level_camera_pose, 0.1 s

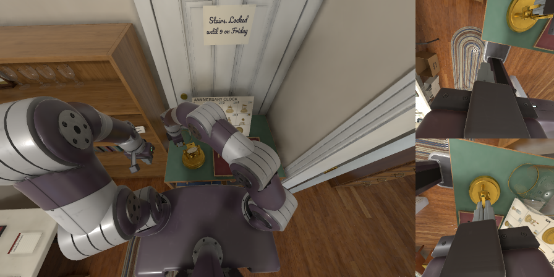R -165 675 395, 1 100 1, -36 -1 93, 5. L -270 578 250, 0 100 1, 100 0 3, 0. Base. Camera 904, -1 84 54, 100 1 0
R459669349501600501464499593005 L432644313500600501600500503000 B500500500

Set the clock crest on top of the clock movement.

R464669351501600501464499593000
